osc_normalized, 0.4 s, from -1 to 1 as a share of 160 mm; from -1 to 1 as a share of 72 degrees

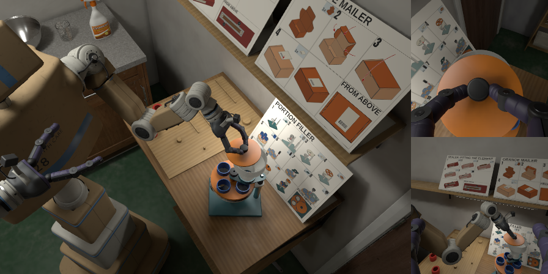R 284 -26 669, 18 98 -7, 98 -18 1, 126, tips 0 -74 146, 0 74 147. L 562 337 363, 69 0 -73, 0 -100 0, 20, tips 0 17 145, 0 -19 146. Base. Camera 734 -254 1289, -27 51 -82, 89 46 0

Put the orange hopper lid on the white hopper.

[0.000, 0.002, 0.000, 0.000, 0.000, 0.000, -1.00, 0.000, 0.000, 0.000, 0.000, 0.000, 0.000, 0.020, 0.004, -0.002, 0.000, 0.000, 0.000, 0.92, 0.000, 0.000, 0.000, 0.000, 0.000, 0.000, 0.000, 0.000, 0.000]
